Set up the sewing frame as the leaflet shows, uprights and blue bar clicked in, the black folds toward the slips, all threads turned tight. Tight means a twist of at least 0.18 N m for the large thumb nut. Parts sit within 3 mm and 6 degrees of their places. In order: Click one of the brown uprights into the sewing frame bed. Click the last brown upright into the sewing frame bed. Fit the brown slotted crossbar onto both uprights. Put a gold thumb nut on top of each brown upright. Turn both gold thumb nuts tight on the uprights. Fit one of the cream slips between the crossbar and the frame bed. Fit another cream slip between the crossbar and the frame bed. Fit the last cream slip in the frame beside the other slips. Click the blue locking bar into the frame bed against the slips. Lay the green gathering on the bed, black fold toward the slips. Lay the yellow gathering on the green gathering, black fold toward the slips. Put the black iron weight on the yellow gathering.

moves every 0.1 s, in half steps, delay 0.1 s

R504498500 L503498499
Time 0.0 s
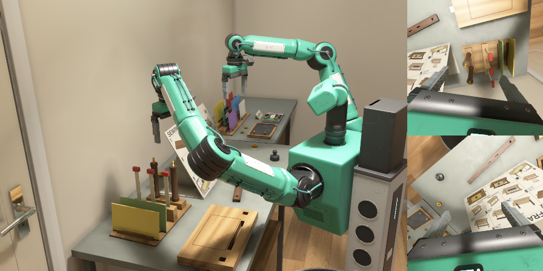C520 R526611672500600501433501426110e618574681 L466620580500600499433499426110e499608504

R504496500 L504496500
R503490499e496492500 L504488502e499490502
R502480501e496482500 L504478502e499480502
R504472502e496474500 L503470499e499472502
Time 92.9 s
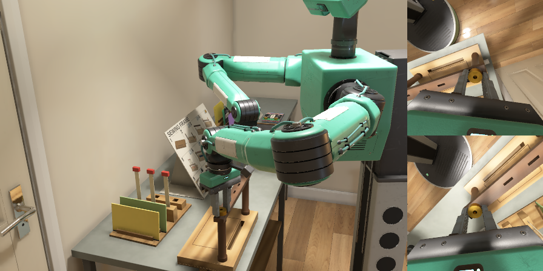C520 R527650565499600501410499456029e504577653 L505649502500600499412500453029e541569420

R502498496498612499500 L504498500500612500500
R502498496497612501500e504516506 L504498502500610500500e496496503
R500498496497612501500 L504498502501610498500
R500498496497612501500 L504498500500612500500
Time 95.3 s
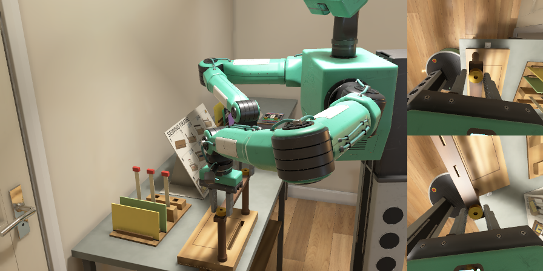C520 R527650565500600500410500543036e504581654 L505649502500600500408500540036e541570420

R504498502500388500500 L501496503498388499500
R501498503500388500500 L501498503498388499500e494502504
R501498503499390502500 L502498501500390500500
R502500501499390502500 L504498502500390500500
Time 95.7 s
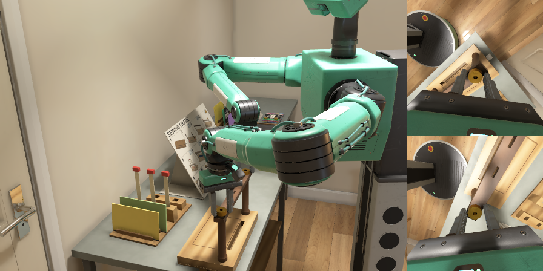C520 R527650565500600500408500462036e504577653 L505649502501600500409501458036e541570420

R504500502502388501500 L504498502498388499500e495500504
R502498501502390501500e499486497 L501498503498390499500
R501498503500390500500 L501498503497390501500
R504498502500390500500e499484502 L504498502499390502500e501502498
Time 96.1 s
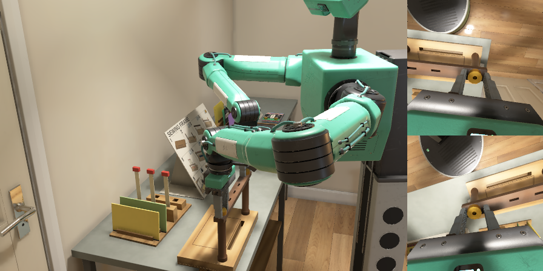C520 R527650565499600500466500406036e504574653 L505649502501600500470500405036e541570420

R504498502499390502500 L504498502500390500500
R502498501499388502500 L504498502500388500500
R502500501500390500500 L502498501498390499500e497502501
R501498503500390500500 L501498503498390499500
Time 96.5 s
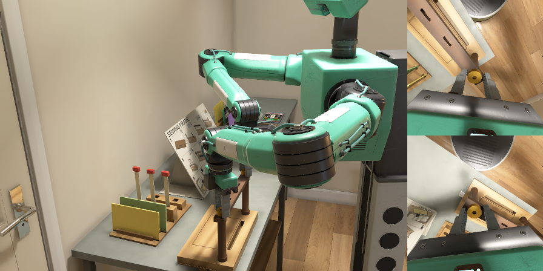C520 R527650565499600499556500417036e504571652 L505649502501600500560499420036e541571420

R503498504499390502500e502486496 L501498503500390500500
R504498502499404502487 L502498501500406500487
R504498500500482500500 L504498502500482500500e496496503
R502500501500564500500 L504498502500564500500
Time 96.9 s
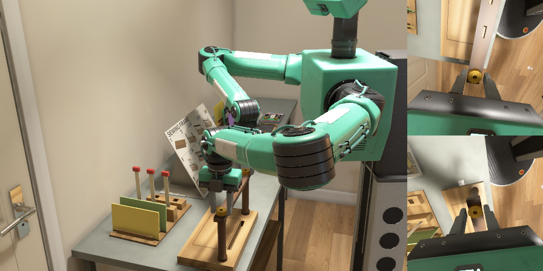C520 R527650565500600499596500472036e504569652 L505649502501600500597499475031e542572419

R501500503500604500500 L504498502500604500500
R504500502501612498500 L504498502500612500500e497500501
R504500502501610498500 L504498502500610500500
R504500502500610500500 L504498502502610501500e499494502
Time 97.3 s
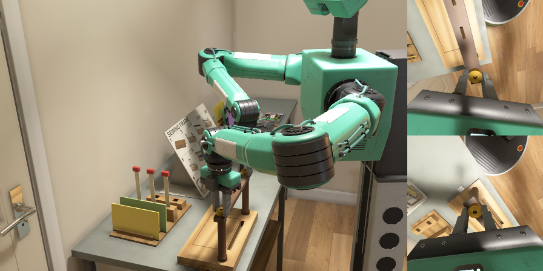C520 R527650565499600500552500415028e504572652 L505649502501600499555499417028e541572420

R504500500498610499500e500510504 L504498502502610501500
R504500500498610499500 L504498502500610500500
R503500499498612499500 L504498502500612500500
R503500499498612499500 L504498502500612500500
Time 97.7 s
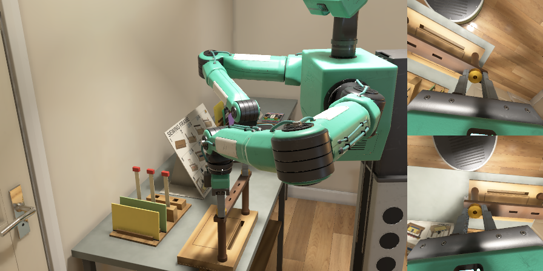C520 R527650565499600500482500402028e504573652 L505649502500600499486499401028e541570420

R503500499498612499500 L504498502502612501500e500498500
R503500499498608499500e502512501 L504498502503608499500
R504500497498586499500 L504498502500588500500
R502500496498566499500 L504498502500566500500
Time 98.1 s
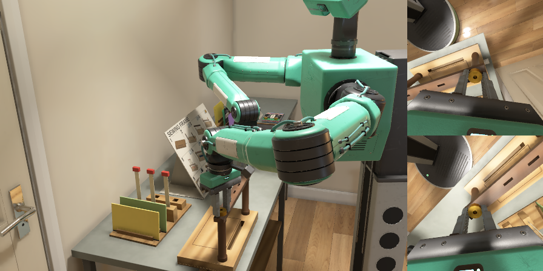C520 R527650565499600500415500447027e504576653 L505649502500600500418500443028e541570420

R502500496498558499500 L504498502500556500500
R502498496497556501500 L504498502500556500500
R501498498497556501500 L504498502501556498500e497494501
R501498498498556499500 L504498502501556498500
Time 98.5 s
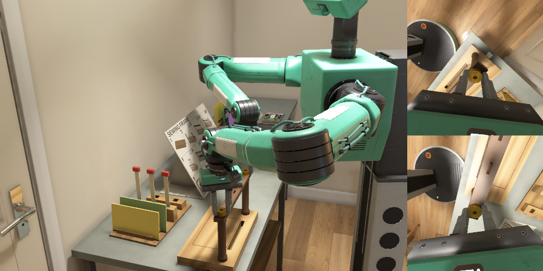C520 R527650565500600501400500496027e504578654 L505649502500600499400500492028e541570420

R501498498497556501500 L504498502500556500500
R501498498497554501500 L504498502500554500500
R501498498500554500500 L504498502500554500500
R501498498500556500500 L504498502500556500500e498494499
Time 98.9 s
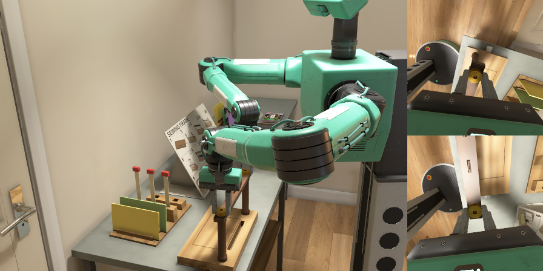C520 R527650565500600500405500532027e504580654 L505649502500600499404501528028e541570420

R499498497497556501500 L504498502503556499500
R499498497497556501500 L504498502503556499500
R499498497497556501500e502504501 L504498502500554500500
R499498497499556502500 L504498502500554500500
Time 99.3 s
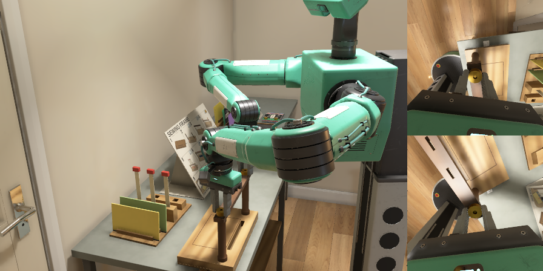C520 R527650565500600500426500568027e504582654 L505649502501600500424501565028e541569420

R499498497499556502500 L504498502500556500500
R499498497497554501500 L504498502500556500500
R499498497498554499500 L504498502502556501500e499496502
R498498499498556499500 L504498502502556501500
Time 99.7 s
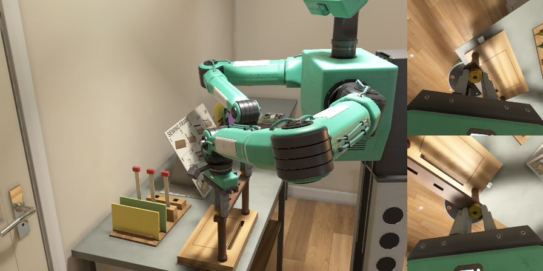C520 R527650565500600500460500592027e504583654 L505649502501600499457501590028e541569420

R498498499499556502500 L504498502501554498500
R498498499499552502500 L504498502501552498500
R498498499499532502500 L504498500500532500500
hold
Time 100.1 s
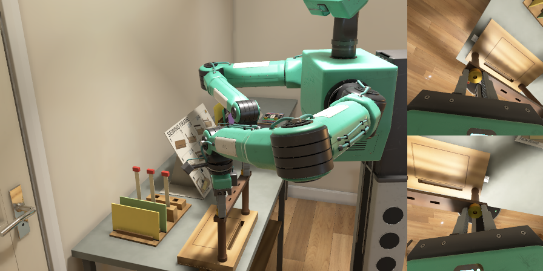C520 R527650565500600500500500600028e504585655 L505649502501600499497501600028e541569420

R502498501500498500500 L502498501500498500500
hold
hold
hold
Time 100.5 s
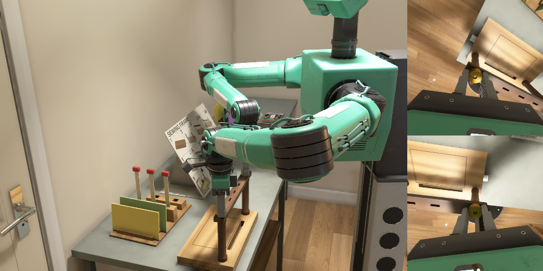C520 R527650565500600500503500600028e504586655 L505649502501600500500500600028e541569420

hold
L502498501500520500500
L502498501500542500500
L502498501500550500500
L502498501500496500500
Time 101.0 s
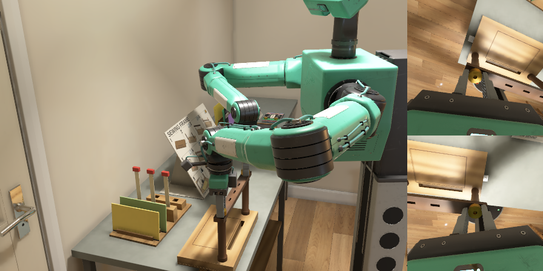C520 R527650565500600500503500600028e504586655 L505649502501600499519500598029e541569420

hold
hold
hold
hold
R502498501500508500490 L502498501500508500490
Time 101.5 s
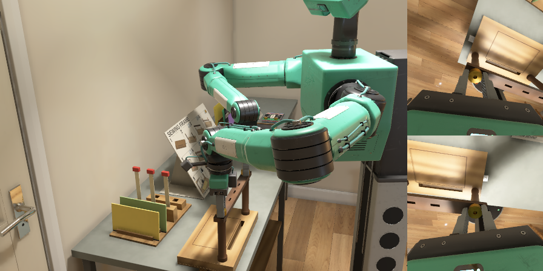C520 R527650565500600500503500600027e504586655 L505649502501600499513500599028e541570420

R502498501500518500500 L502498501500516500500
R502498501500522500500 L502498501500522500500
R502498501500520500500 L502498501500522500500
R502498501500514500500 L502498501500514500500
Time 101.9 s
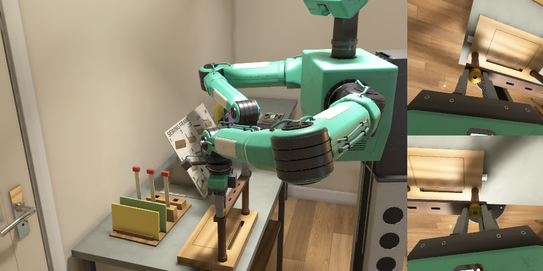C520 R527650565501600500513500599027e504586655 L505649502501600499523500597027e541570420

hold
hold
R502498501500504500515 L502498501499506502515
hold
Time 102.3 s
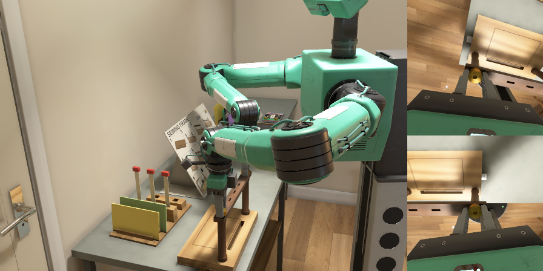C520 R527650565501600500516500599031e504586655 L505649502501600499526500597027e541570420

hold
hold
L503498504500500500500
hold
hold
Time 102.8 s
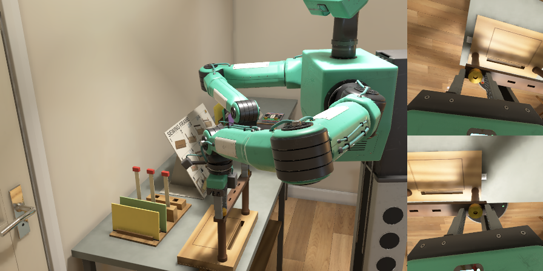C520 R527650565501600500518499598042e504586655 L505649502501600499528501596042e541570420

hold
R504486502 L502484501e499488502
R503470504500498500500 L501468503500498500500
R500458509499488502500 L497456510500490500500
R494454517499478502497 L492450520500478500497
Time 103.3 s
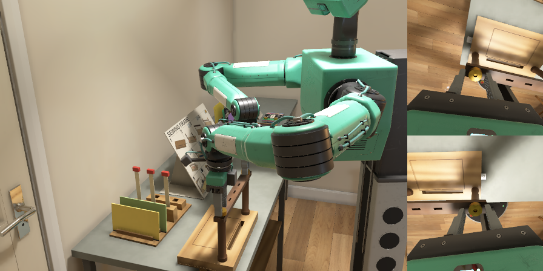C520 R527647565501600500517499598042e504584655 L504646502501600499527500596042e541568420

R479456536500464500500 L474446543500464500500
R465462559500454500500 L457450566500456500500
R454470580500452500500 L449456582500452500500e426464570
R448478592500456500500 L445462589500452500500e426464579
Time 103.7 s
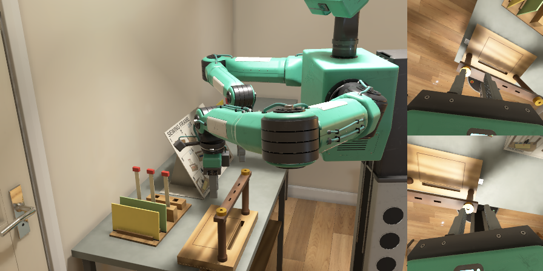C520 R523638572500600500492500600039e507578664 L499635510501600500503500600039e534563426

R444486600500462500500 L443470590500452500500e427472584
R443492601500468500500 L442480587500452500500e431482586
R445498598499474502500 L442488587499452502500e435486590
R448502592499480502500 L440494591499452502500e439494592
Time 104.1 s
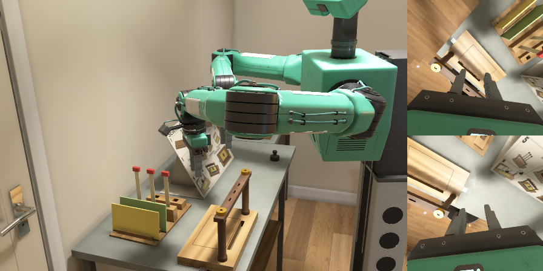C520 R511635594501600500464500593039e519576686 L486629530501600500467501594039e518556444

R458504577500486500500 L441502589502454501500e446502592
R468502558502492501500 L440508586501454503500e452504594
R479502536502496501500 L440518582499452502500e455512596
R486500522 L443524581499452502500e460520594
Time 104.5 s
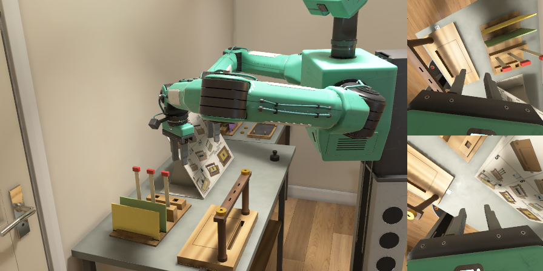C520 R501636611501600500453500588039e530577700 L473629550501600500436501577039e507555465

R495498511500498500500 L449532573501454503500e469522587
L458538559501458503500e477526571
L472538537502464501500e483528550
L485536520502474501500e489522535
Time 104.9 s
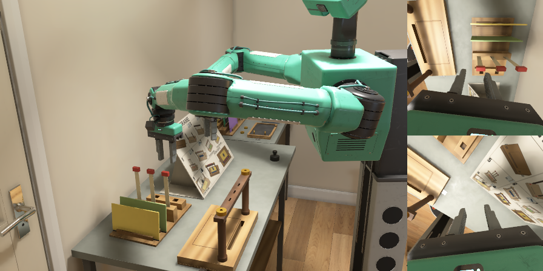C520 R499636615501600500452501588039e533577702 L462636566500600499413501550039e500559484

L495530504499486502500e494520517
L501522498e496516507
L501512498
L501502498502500501500
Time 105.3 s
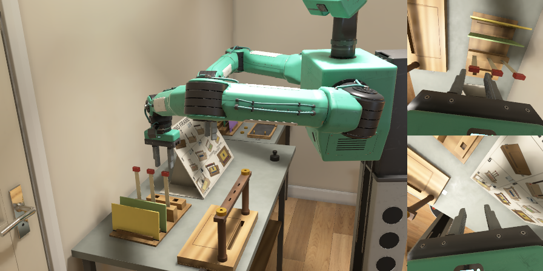C520 R499636614500600500452500588039e533577702 L460643569500600499408501539039e498563488

hold
hold
hold
hold
R502498496 L503498495
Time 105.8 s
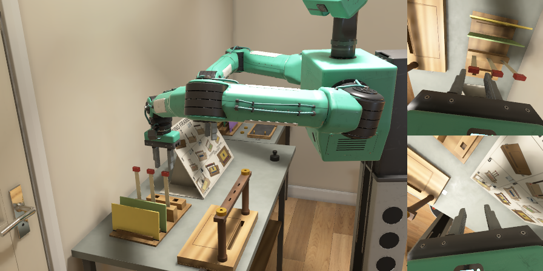C520 R499636614501600500452500588039e533577702 L459644569500600500408500539039e498563488

R503498495
R503498495
hold
hold
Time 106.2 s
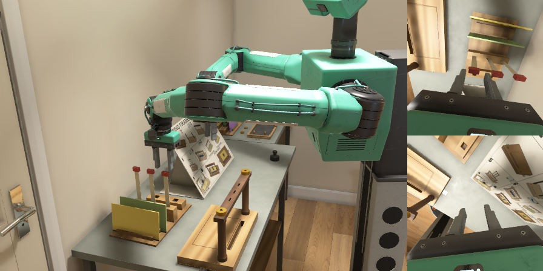C520 R499636614500600500452500588039e532577701 L459644569500600500408500539039e498563487

L504510497500500500497
L505524498
L505530498503500499500
L505528498
